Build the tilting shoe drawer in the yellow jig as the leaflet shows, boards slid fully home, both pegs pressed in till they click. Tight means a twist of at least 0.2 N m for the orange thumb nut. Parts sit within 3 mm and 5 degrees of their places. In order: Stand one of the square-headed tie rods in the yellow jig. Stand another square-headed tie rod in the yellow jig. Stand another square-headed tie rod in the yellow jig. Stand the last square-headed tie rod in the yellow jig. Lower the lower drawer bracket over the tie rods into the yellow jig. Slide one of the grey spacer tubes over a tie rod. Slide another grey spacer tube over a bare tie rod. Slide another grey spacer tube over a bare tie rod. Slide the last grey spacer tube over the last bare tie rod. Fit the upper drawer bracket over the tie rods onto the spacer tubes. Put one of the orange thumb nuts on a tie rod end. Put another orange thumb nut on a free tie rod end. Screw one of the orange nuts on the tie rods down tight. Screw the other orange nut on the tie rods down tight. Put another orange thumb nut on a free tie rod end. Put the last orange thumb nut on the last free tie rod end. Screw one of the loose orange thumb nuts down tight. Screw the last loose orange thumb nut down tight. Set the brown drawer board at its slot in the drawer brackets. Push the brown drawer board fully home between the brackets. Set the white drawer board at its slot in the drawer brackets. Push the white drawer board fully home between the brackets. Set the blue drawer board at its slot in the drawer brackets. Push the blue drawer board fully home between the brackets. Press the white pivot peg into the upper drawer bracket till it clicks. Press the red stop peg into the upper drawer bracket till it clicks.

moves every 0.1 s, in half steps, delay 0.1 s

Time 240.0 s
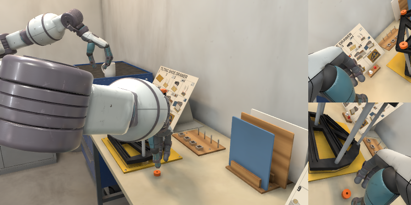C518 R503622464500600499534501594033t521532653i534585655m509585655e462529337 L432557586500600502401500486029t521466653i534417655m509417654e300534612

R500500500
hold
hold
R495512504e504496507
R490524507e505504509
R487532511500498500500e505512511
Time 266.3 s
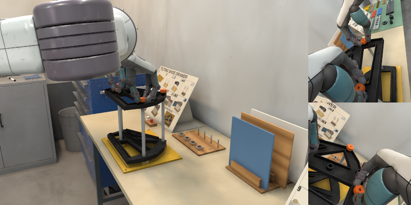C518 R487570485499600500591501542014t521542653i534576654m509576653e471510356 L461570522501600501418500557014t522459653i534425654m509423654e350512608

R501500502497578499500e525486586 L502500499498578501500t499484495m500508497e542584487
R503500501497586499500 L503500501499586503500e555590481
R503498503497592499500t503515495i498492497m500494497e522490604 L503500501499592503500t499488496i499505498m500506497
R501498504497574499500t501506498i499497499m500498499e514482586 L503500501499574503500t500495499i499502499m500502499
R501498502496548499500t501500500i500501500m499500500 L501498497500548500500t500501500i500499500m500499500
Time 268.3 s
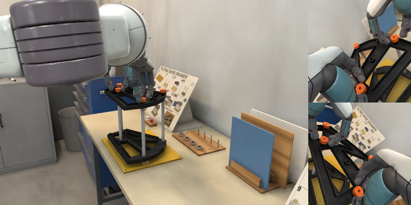C518 R487570485501600498537501593027t521535653i534582654m509581654e467510347 L461569522500600499401500486027t521465653i534419654m509418654e356521607

R503500501501426504500 L502500499503426501500
R501500502501424502500e515558527 L501500497503424501500e583492457
R503502501501418502500 L501502497503420503500
R502504499501412502500 L502504499503412503500e590498447
R503502501501418502500t501502500i500498500m500499500 L502506499503418503500t500499500i500502500m500502500e585498444
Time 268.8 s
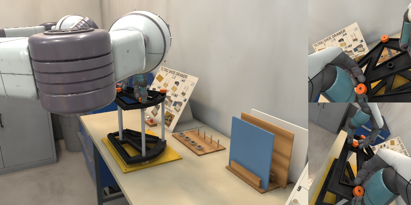C518 R488570485501600499471501596027t521534653i534582654m509581654e470520351 L462569522501600498431499427027t521465653i534419654m509418654e374519599

R501504502499438503500t501504500i500496500m500497500 L502506499504438501500t500497500i500504500m500504500e560480458
R499504503499462503500i500496500m500497500 L500504500504462501500e537472472
Rt500503501i500495500m500497501 Lt500497500i500504500m500504500
R496500501498494501500t500503501i500501500m500497501 Lt500501500m500504500
Rt500501500i500499500m501500500 L497500499501500502500t500495499i499502499m500502499
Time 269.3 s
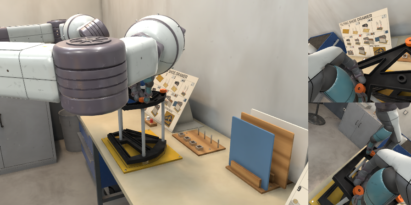C518 R488570485500600500437500578020t522537653i534578655m509578654e473524362 L463570522501600500464500407020t521463653i534423654m509422654e386516590

R500502500t501510497i499495499m500497498 Lt502482495i498507498m500506497
Rt502516495i499491498m500494497 Lt503471489i498512495m499511494
Rt502518494i499491497m499492497 Lt503471489i498514495m499513494
R500500500500506500500t502519493i498490496m499491496 L500500500500504500500t503471489i498515495m499515494e498490501
R500500500500516500500t502520493i498488496m499490496 L500498500500514500500e485470511
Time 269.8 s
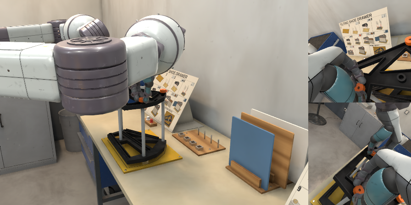C518 R488571485500600499436501577016t522540653i534576655m509577654e474524362 L462570522500600500464500407014t522459652i534425653m508423653e387516590

R498500501500534500500t502520493 L498498501500534500500e467456521
R498498501500560500500 L498498501500560500500
R497500499500580500500t503522492i498487496m500490496 L498500501498580501500t501473490m500513494
R496500499502586499500t505526490i497486495m500488495 L497500503497586499500
R496498501501582497500t506529489i497485495m500487495 L497500503497582499500t500475491i497512496
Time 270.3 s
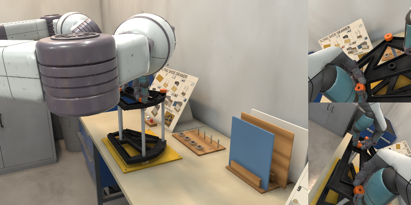C518 R488571485499600498477501597013t520541652i534575654m508575653e471522354 L462570521500600501427500431013t523459652i534426654m508424654e377510596

R499498503501578497500t506528489e484466469 L499500503497580499500t500477491m500512495
R501500502501578497500t506527490i497486495m499488495 L501500502497578499500t499478492i498511496m500511495
R500500500501578497500t506525491i498488496m499490496e496488495 L501500504497578499500t499479492
R498500501500578500500t505522493i498489497m500491497 L499500503497578499500
R499500503500576500500t505518494i498490497m500493497 L501500502497578499500t499479493m501510496
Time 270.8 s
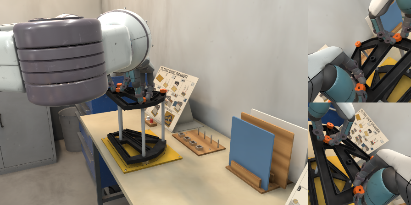C518 R487571485500600499543501590013t520541652i534575654m508575653e467516347 L461570522500600501400500492013t523459652i534426654m508424654e358514605

R501500502499576498500t505516495i498491497 L503500503496578501500e462506514
R499500503499578496500t504514496i498492497m500495498 L503500503496576501500t498478492m500511495
R499500503499578498500t504512497i498493498e524486564 L501500502496576501500
R501500504497578499500 L501500502497578499500
R501500502497576499500t504514496 L503500501497578499500
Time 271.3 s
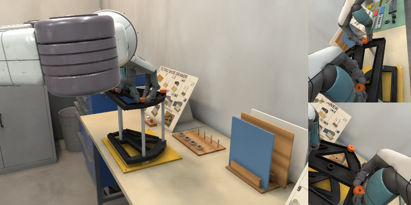C518 R487570485499600501590500544015t521540653i534575655m509575654e471515355 L461570522500600501417500555013t523459652i534426654m508424654e351516608

R499500503497580499500e526490590 L503500501498580501500e538564486
R501500502497588499500 L502500499499588503500e559600475
R501500504496594499500t503511497i499494498m500497499e524492610 L503500501499594503500t499481493i498509497m500509496e575606464
R501500504496576501500t501504499i500498499m500499499e516486591 L503500501499578503500t499493498i499503499m500504499
R501498502496548501500t500499500i500501500m500501500 L502500499499550503500t500501500i500499500m500499500
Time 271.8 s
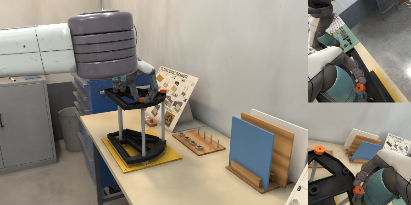C518 R488570486500600501598500480015t521540653i534575655m509575654e477513376 L462570523501600501467500594013t523459652i534426654m508424654e361533604

R499496498496514499500 L499496498501514502500
R497494497497484499500t501500500i500501500m500501500 L499496496501484502500i500499500m500499500
R497494499498450501500t501500500i500502500m500501500e491488452 L497494499501450502500t499500500i500499500m500499500
R499496498500424500500t501498500i500503500m500503500 L497496499500424500500t500502500i500498500m500497500
R499498498500410500500t500496500i500504500m500504500e478496402 L497496499502410499500i500497500m500497500
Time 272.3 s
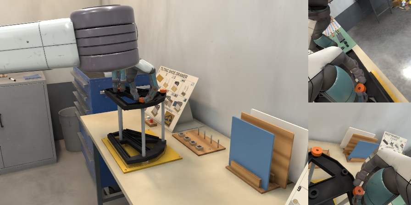C518 R488570486500600499598500481019t521538653i534578655m509578654e477511379 L462570523500600500466500594019t522462653i535423654m508422654e363536603

R499498496500410500500m500504500 L499498496501410497500t500502499
R501500496501412502500i500503500m500502500 L499498498499414498500
R501504496503414503500e472516410 L499502498499414498500t500501500i500499500e474500510
R503502497503414503500 L500502500499414498500t499501501i499498500m501499500
R501500497503414501500 L501500497501414497500t499501501
